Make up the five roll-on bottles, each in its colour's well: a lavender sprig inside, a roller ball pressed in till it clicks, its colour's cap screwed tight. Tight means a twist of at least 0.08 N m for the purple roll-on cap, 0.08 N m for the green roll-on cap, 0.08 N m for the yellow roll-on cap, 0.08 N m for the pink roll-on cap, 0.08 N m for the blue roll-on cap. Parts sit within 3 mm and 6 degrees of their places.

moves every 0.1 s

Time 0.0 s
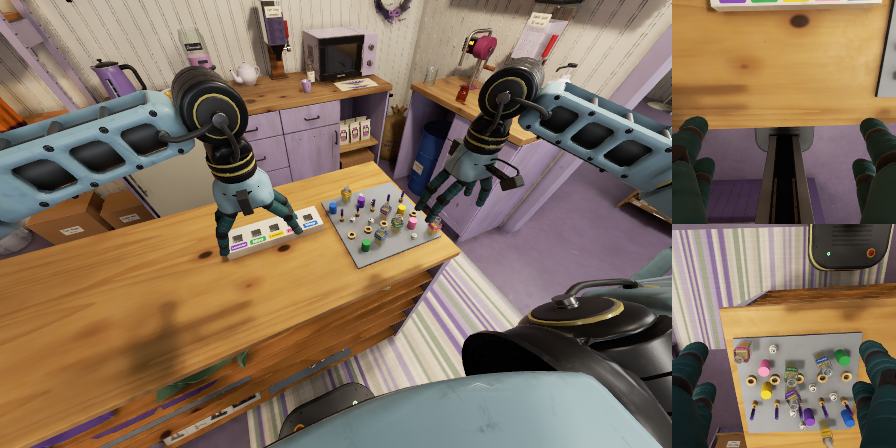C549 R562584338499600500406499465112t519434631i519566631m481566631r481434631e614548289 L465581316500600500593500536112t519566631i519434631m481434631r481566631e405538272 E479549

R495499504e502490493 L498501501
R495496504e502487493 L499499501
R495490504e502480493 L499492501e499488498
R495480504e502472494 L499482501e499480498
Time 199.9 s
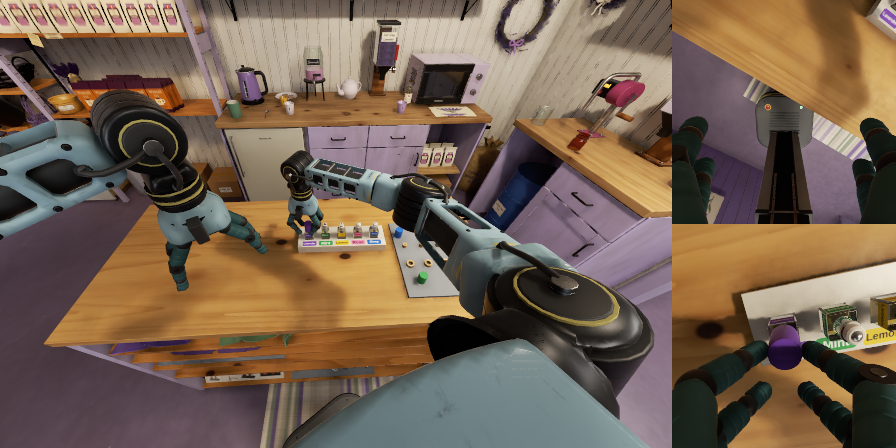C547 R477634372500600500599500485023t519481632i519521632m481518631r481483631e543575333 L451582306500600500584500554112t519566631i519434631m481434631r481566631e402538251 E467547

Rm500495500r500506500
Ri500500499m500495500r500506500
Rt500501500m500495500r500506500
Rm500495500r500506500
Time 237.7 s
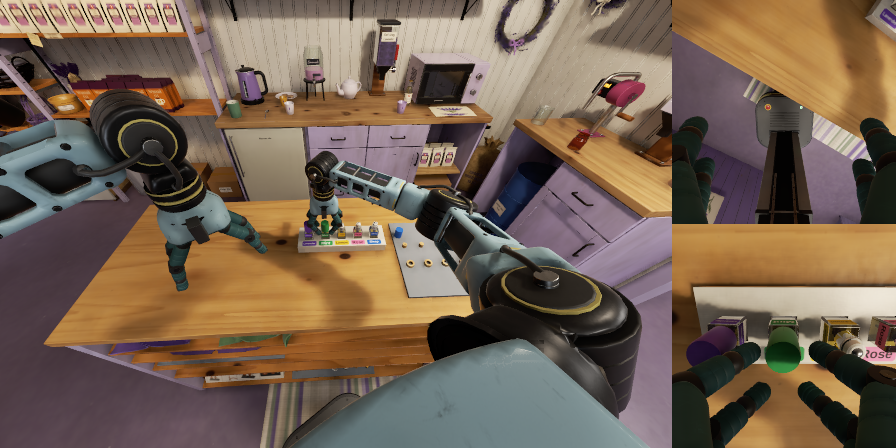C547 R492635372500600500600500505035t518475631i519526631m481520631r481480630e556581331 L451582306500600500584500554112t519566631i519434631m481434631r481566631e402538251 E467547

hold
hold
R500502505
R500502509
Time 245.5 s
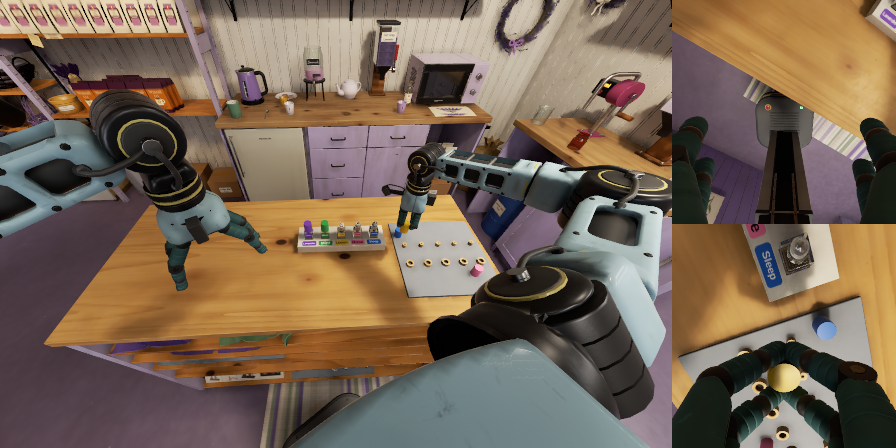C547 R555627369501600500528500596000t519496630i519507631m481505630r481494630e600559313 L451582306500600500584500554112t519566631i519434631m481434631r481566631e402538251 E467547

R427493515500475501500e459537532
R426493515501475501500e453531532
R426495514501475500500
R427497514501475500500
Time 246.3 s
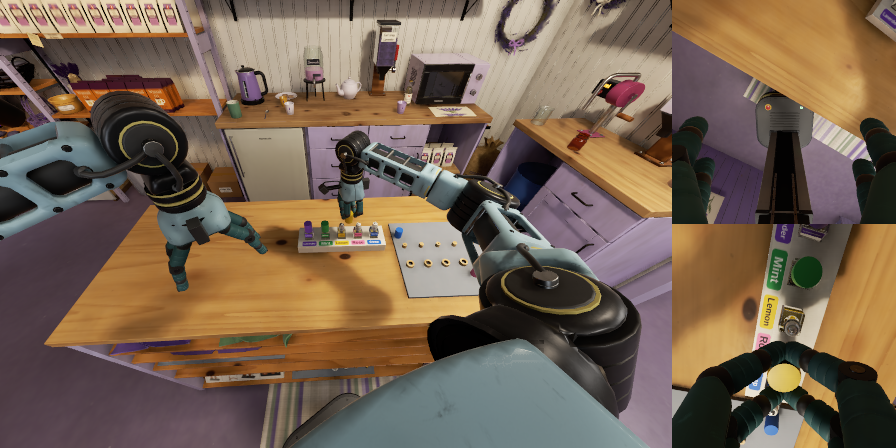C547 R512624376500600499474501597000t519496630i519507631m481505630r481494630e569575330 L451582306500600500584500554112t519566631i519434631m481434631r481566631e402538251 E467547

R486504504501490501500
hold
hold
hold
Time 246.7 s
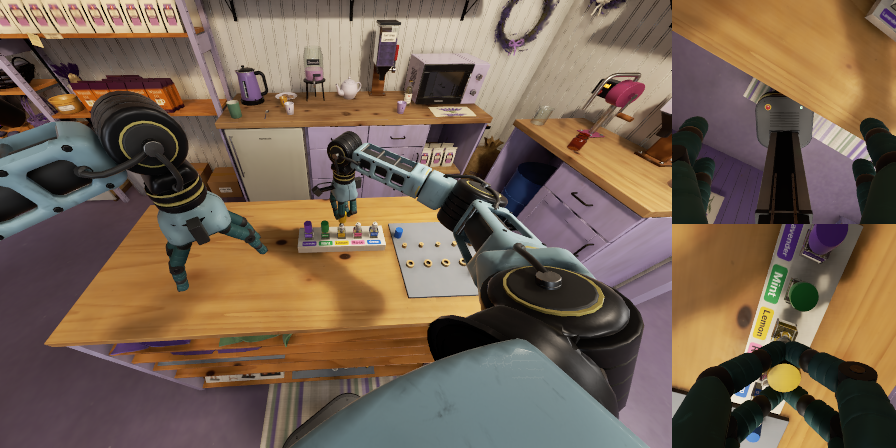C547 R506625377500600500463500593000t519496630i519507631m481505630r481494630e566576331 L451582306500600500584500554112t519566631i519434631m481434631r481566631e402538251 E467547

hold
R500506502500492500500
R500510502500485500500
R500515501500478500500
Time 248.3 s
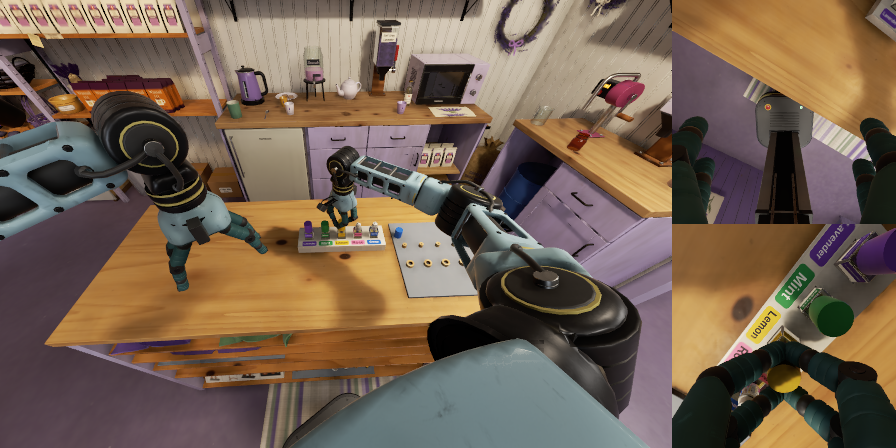C547 R506634377500600500438500578000t519496630i519507631m481505630r481494630e565578331 L451582306500600500584500554112t519566631i519434631m481434631r481566631e402538251 E467547

R500503502499566500500
R500504502499574500500t500512494r500518491
R500504502500577500500
R501504502500577500500
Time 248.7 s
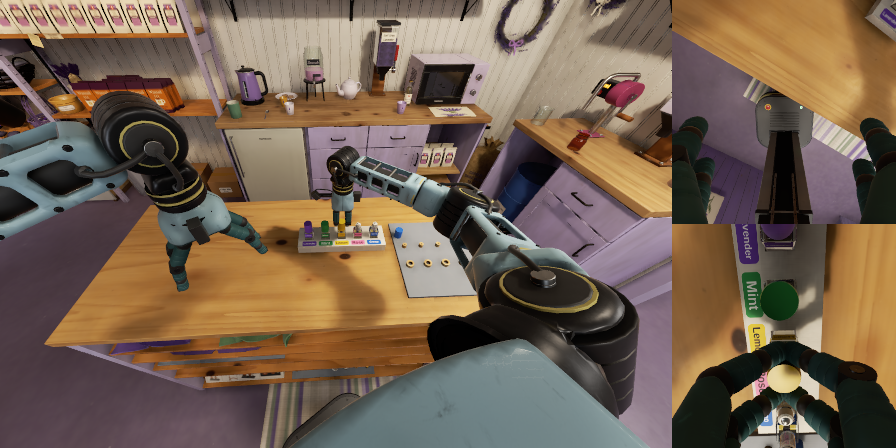C547 R506634378500600500510500600000t519496630i519506631m481505630r481495630e565579330 L451582306500600500584500554112t519566631i519434631m481434631r481566631e402538251 E467547

R501503502500578500500
R500503502500578500500e500509496
R500504502500578500500
R500504502500578500500
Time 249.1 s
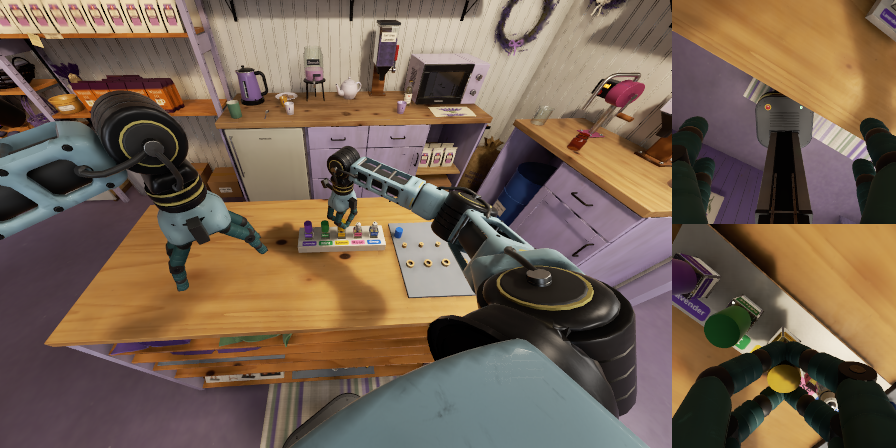C547 R506634378500600500580500560000t519496630i519506631m481505630r481495630e564581329 L451582306500600500584500554112t519566631i519434631m481434631r481566631e402538251 E467547

R501503502500578500500
R500503502500578500500
R500504502500578500500
R500504502500578500500
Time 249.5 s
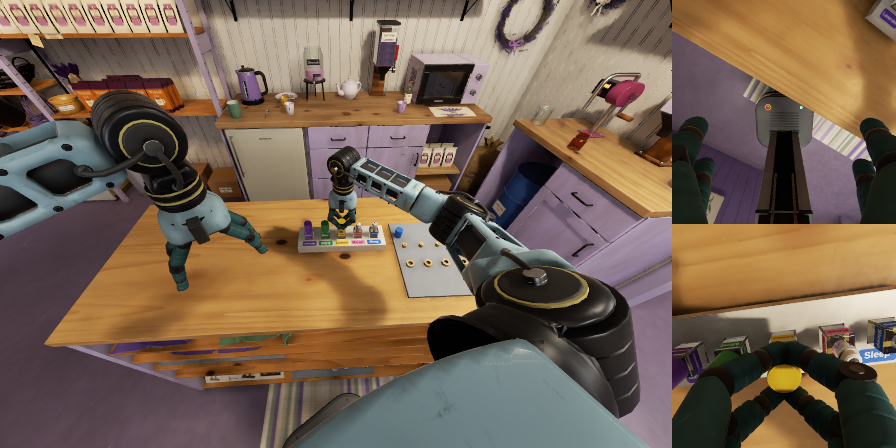C547 R506634378500600500598500481000t519496630i519506631m481505630r481495630e564584329 L451582306500600500584500554112t519566631i519434631m481434631r481566631e402538251 E467547

R501503502500578500500e497511495
R501503502500578500500
R500504502500578500500
R500504502500578500500
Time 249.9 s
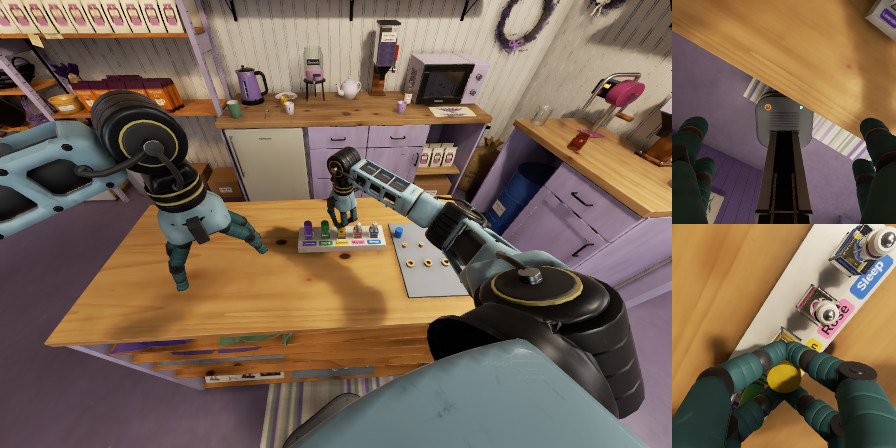C547 R506634378500600501551501414000t519496630i519507631m481505630r481495630e562587327 L451582306500600500584500554112t519566631i519434631m481434631r481566631e402538251 E467547

R500503502500578500500
R500503502500578500500
R501504502499578500500e492513494
R500504502499578500500e491514493
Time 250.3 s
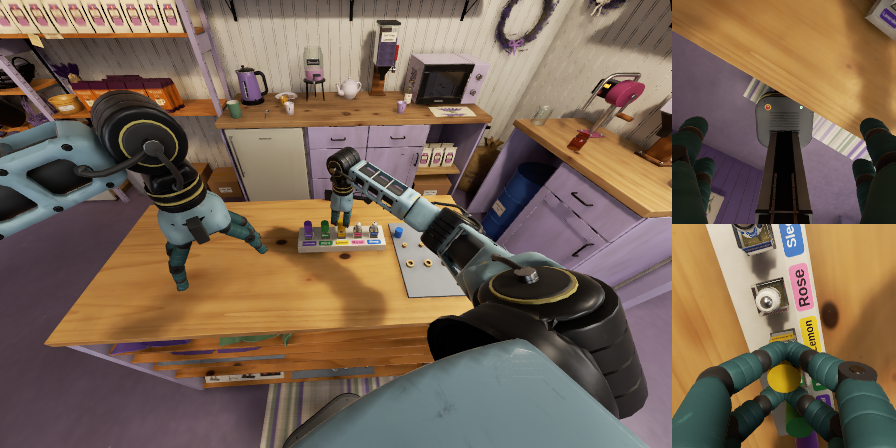C547 R506634378500600501471501404000t519496630i519507631m481505630r481495630e561590326 L451582306500600500584500554112t519566631i519434631m481434631r481566631e402538251 E467547

R501504502499578500500e495509495
R500503502500578500500e496506497
R501503502500578500500e500501499
R500504502500578500500
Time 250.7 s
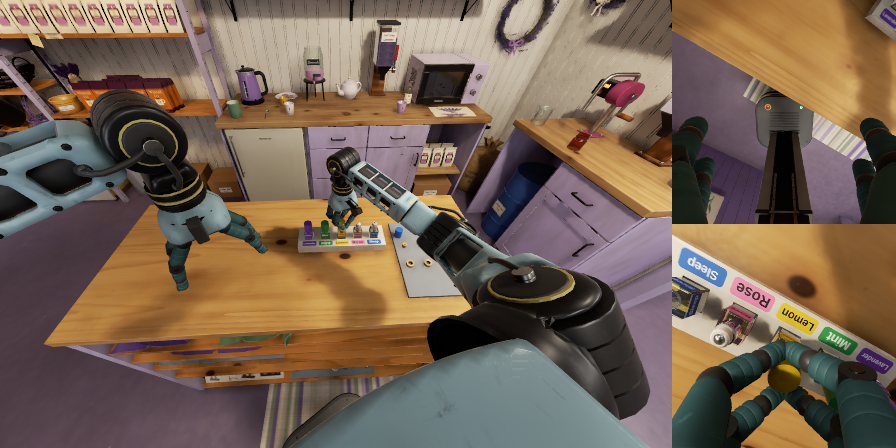C547 R506634378500600501409501458000t519496630i519507631m481505630r481495630e559592325 L451582306500600500584500554112t519566631i519434631m481434631r481566631e402538251 E467547

R500504502500578500500
R500505502499574500500t500511494
R500506502499557500500t500506497i500487494m500489494r500511494
R501507502500537500500t499497499i500499498m500500498r500500498
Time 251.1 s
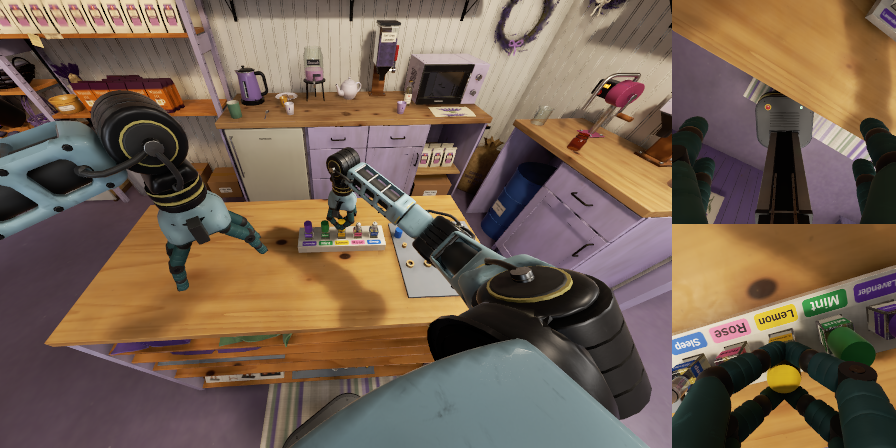C547 R506635378500600500404500530000t519495630i519506631m481506630r481494630e557594324 L451582306500600500584500554112t519566631i519434631m481434631r481566631e402538252 E467547

Rt499491501i500507501m500508501r500492501
R501506502500508500500t500491501i500508501m500508501r500491501
hold
Ri500504500
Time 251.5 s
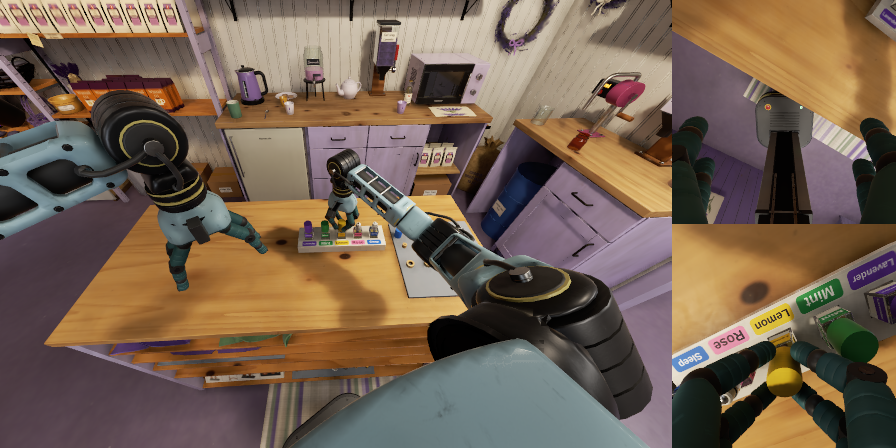C547 R506636377500600500408500540011t519486631i519513631m481513631r481486631e557595323 L451582306500600500584500554112t519566631i519434631m481434631r481566631e402538251 E467547

hold
hold
hold
hold
R500502502500477500500
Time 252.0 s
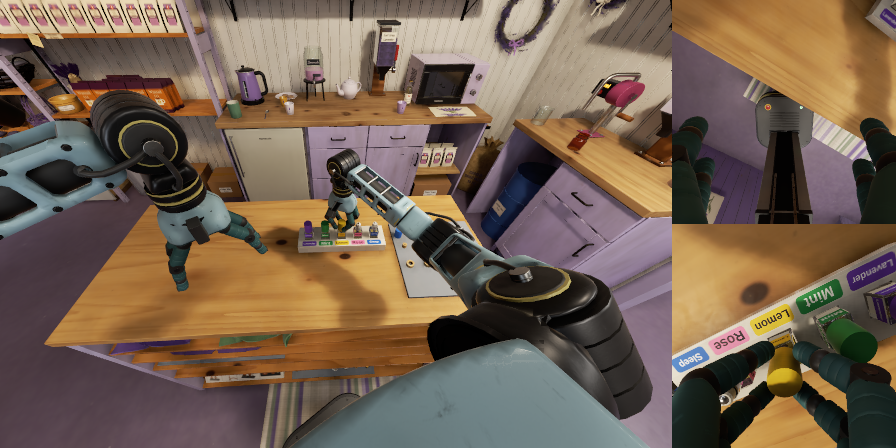C547 R506636377500600500408500540013t519485631i519514631m481514631r481485631e557595323 L451582306500600500584500554112t519566631i519434631m481434631r481566631e402538251 E467547

R500501502500453500500
R500500502500434500500
R500499501500426500500
R500499501500424500500
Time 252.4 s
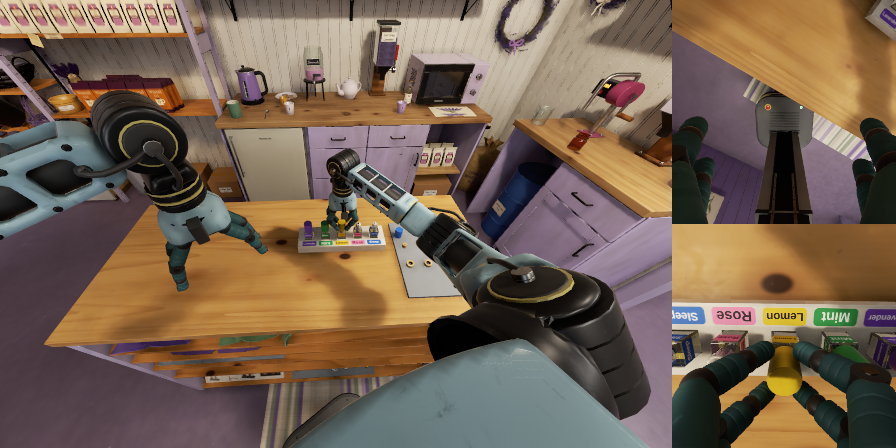C547 R506635377501600501401501484013t519485631i519515631m481514631r481485631e559592325 L451582306500600500584500554112t519566631i519434631m481434631r481566631e402538251 E467547

R500499501500423500500
R500499502499423500500
R501499502499423500500
R500499502500423500500
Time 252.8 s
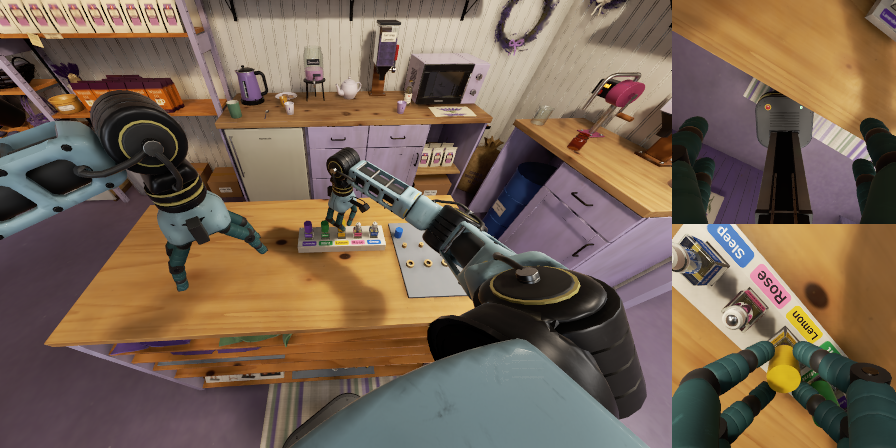C547 R506635377500600500445500416013t519485631i519515631m481514631r481485631e562588327 L451582306500600500584500554112t519566631i519434631m481434631r481566631e402538251 E467547

R501499502500423500500
R500500502500422500500
R501501502500423500500e504493503
R500501502500423500500
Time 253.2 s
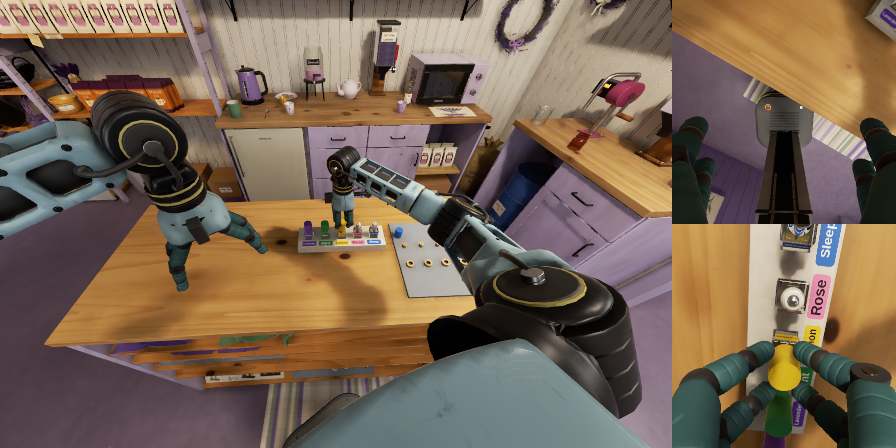C547 R506634377500600500525500403013t519485631i519515631m481514631r481485631e563585328 L451582306500600500584500554112t519566631i519434631m481434631r481566631e402538251 E467547

R500502502500423500500
R500502502500422500500
R500502502500422500500
R501502501500422500500
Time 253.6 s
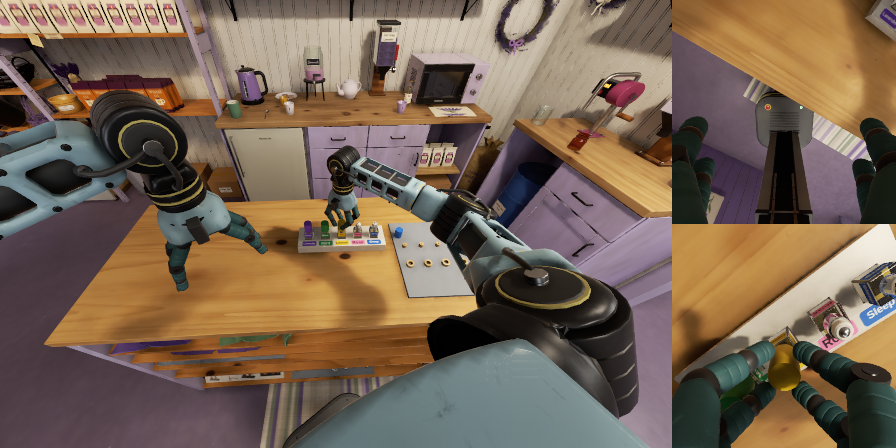C547 R506634377500600500589500454013t519485631i519515631m481514631r481485631e564582329 L451582306500600500584500554112t519566631i519434631m481434631r481566631e402538251 E467547

R500502501500423500500
R501502502500423500500
R500502502500423500500
R500502502500423500500
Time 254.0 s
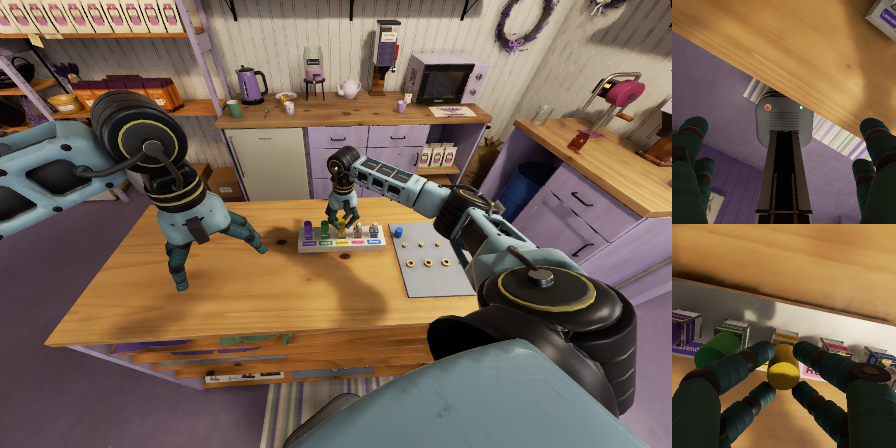C547 R506634377500600500594500534013t519485631i519515631m481514631r481485631e565580330 L451582306500600500584500554112t519566631i519434631m481434631r481566631e402538251 E467547

R500502502500423500500
R500501502500423500500
R501502502499422500500
R500502502499422500500
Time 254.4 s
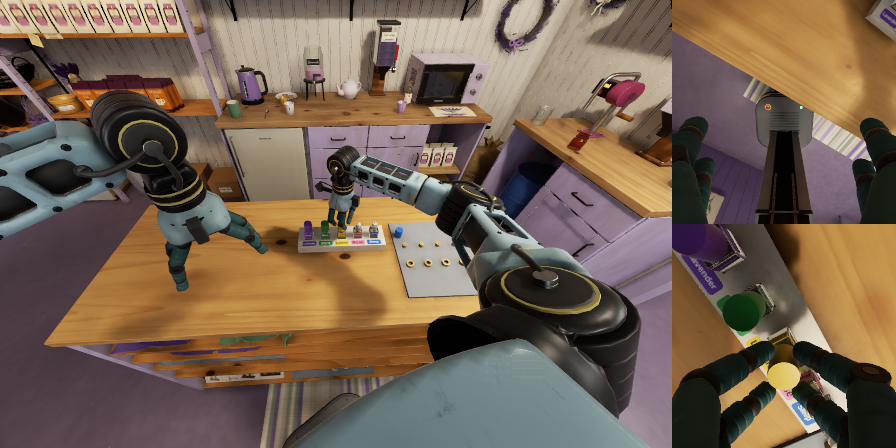C547 R506634377500600500538500593013t519485631i519515631m481514631r481485631e565578330 L451582306500600500584500554112t519566631i519434631m481434631r481566631e402538251 E467547

R500502502500422500500t500505500i500496500m500495500r500505500
R500502501500423500500
R500502501500427500500t500505500i500496500m500495500r500505500
R500502502500446500500t500505500i500495500m500494500r500505500
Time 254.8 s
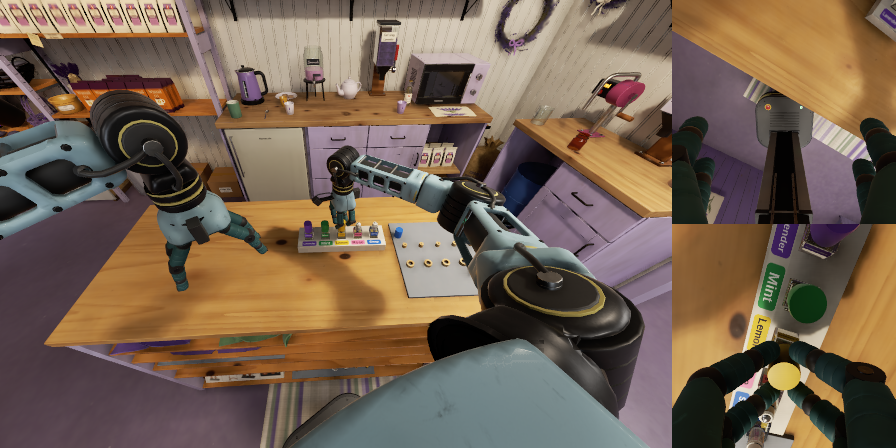C547 R506634377500600500457500590005t519490631i519511631m481510631r481490631e566576331 L451582306500600500584500554112t519566631i519434631m481434631r481566631e402538251 E467547

R500502502499468500500t500505500m500494500r500505500
Rt500505500i500495500r500505500
Rt500501499i500499499m500498499r500501499
R500502502500499500500t500506497i500491496m500490495r500510496
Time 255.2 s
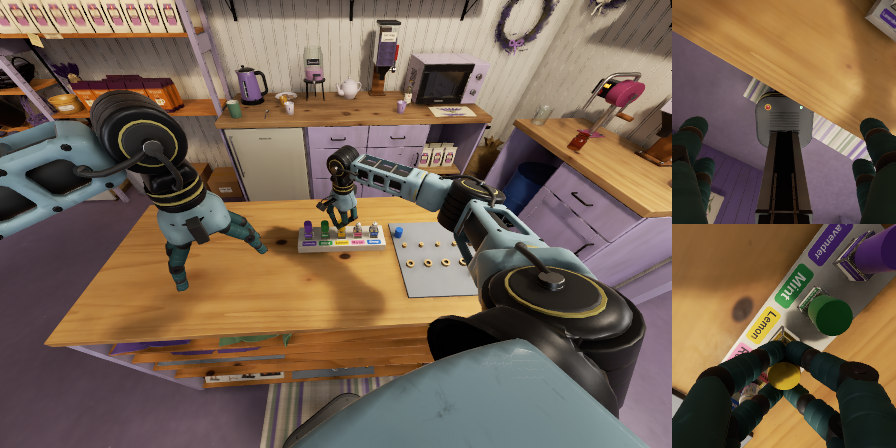C547 R506634377500600500434500575000t519494632i519509632m481506632r481492632e566576331 L451582306500600500584500554112t519566631i519434631m481434631r481566631e402538251 E467547

Rt499511494i500483492m500483491r500517491
Rt499514494i500479490m500479489r500521489
R500502502500504500500i500481490
R500502502500523500500
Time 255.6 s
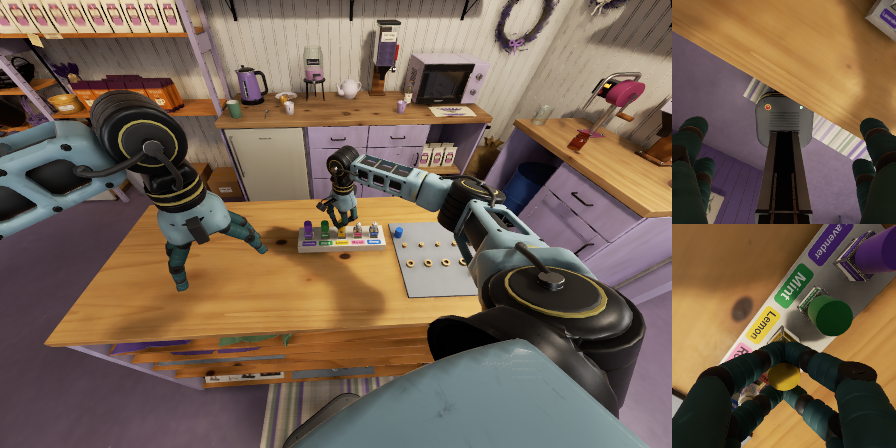C547 R506634377500600500434500575000t519496631i519506631m481505631r481494631e566576331 L451582306500600500584500554112t519566631i519434631m481434631r481566631e402538251 E467547

R500503502500545500500e500506498
R500503502500563500500t500512493
R501503501500572500500
R501503501500575500500
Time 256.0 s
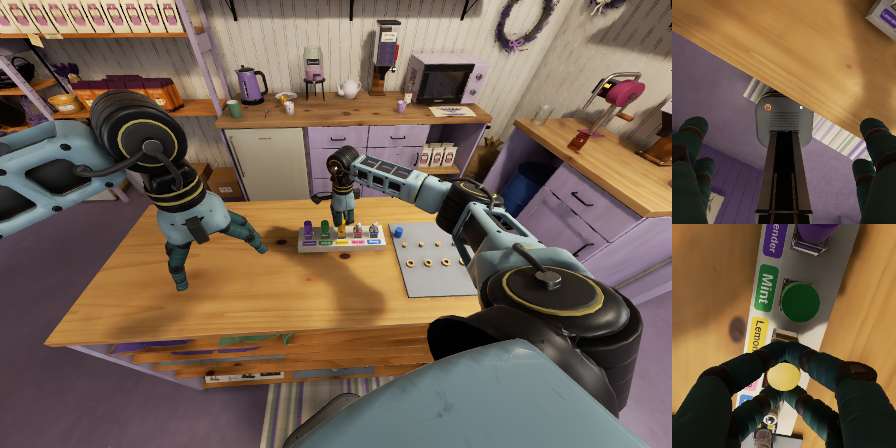C547 R506634377500600500484500599000t519496630i519506631m481505631r481494631e565577331 L451582306500600500584500554112t519566631i519434631m481434631r481566631e402538251 E467547

R501503502500577500500
R500503502500577500500
R500503502500577500500
R500503502500577501500
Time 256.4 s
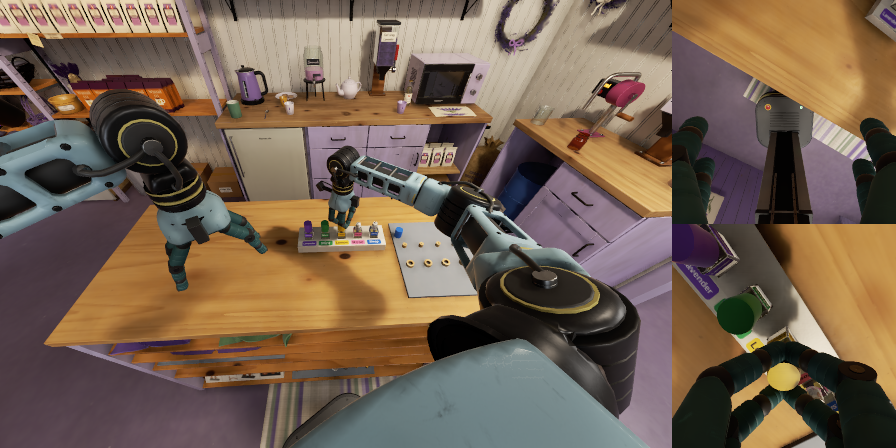C547 R506634377500600500562500579000t519496630i519506631m481504631r481494631e565579330 L451582306500600500584500554112t519566631i519434631m481434631r481566631e402538251 E467547

R500503502500577501500
R500503502500577500500
R500503502500577500500
R500503502500577500500
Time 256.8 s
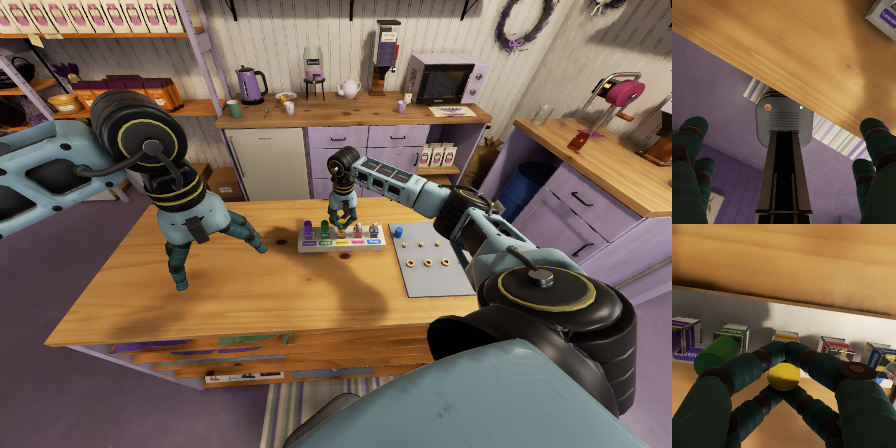C547 R506634377500600500600500508000t519496630i519506631m481504631r481494631e565581330 L451582306500600500584500554112t519566631i519434631m481434631r481566631e402538251 E467547

R500503502500577500500e498509496
R500503502500576500500
R500503502499576500500
R500503502500577500500
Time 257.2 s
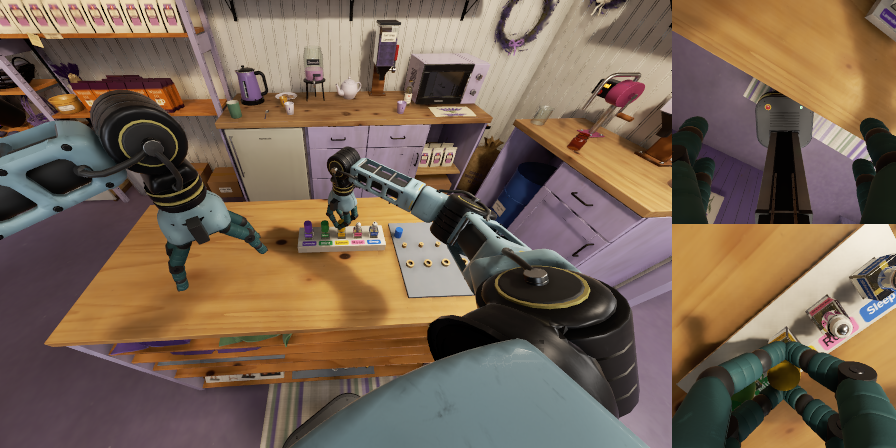C547 R506634377500600500574500432000t519496630i519506631m481505631r481494631e564583329 L451582306500600500584500554112t519566631i519434631m481434631r481566631e402538251 E467547

R500503502500577500500
R501503502500577500500
R501503502500577500500
R500503502500577500500e495511495
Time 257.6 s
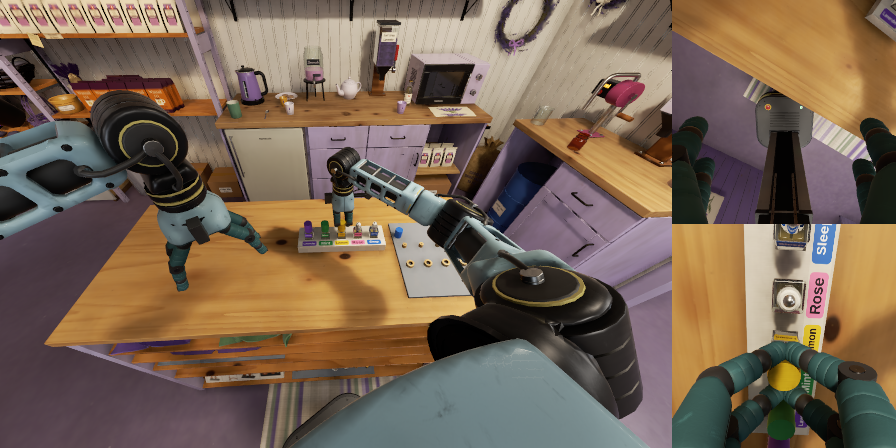C547 R506635377500600501500501400000t519496630i519506631m481505631r481494631e563586328 L451582306500600500584500554112t519566631i519434631m481434631r481566631e402538251 E467547

R500503502500577500500
R500503502499577500500
R500503502499577500500
R501503502500576500500
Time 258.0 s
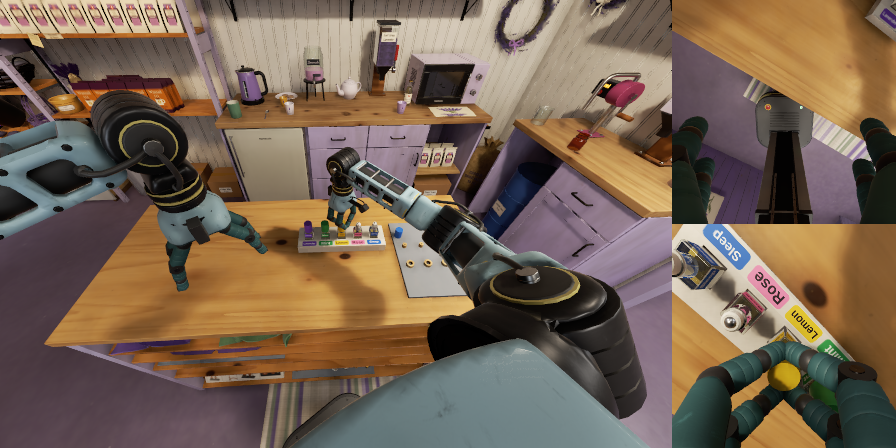C547 R506635377500600500433501425000t519496630i519506631m481505631r481494631e561589326 L451582306500600500584500554112t519566631i519434631m481434631r481566631e402538251 E467547

R500503502500576500500
R500503502500576500500e491514493
R500504502500574500500t500512494m500481489
R500506502500557500500t500507496i500488493m500487492r500513493
